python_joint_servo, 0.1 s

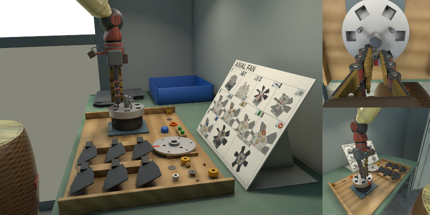R joints -15 2 27 105 0 46 17, 497 121 138, -1 -1 -100, -4 -100 1, 14. Torso joints 146. Base. Camera 416 -909 387, 23 93 -28, 97 -24 -3
arm.servo_j([-0.256, 0.040, 0.472, 1.829, -0.008, 0.803, 0.298])
arm.gripper.move(0.014)
torso.move(0.146)
base.move(0.000, 0.000, 0.000)

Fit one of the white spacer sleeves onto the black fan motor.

arm.servo_j([-0.257, 0.044, 0.479, 1.832, -0.008, 0.790, 0.300])
arm.gripper.move(0.012)
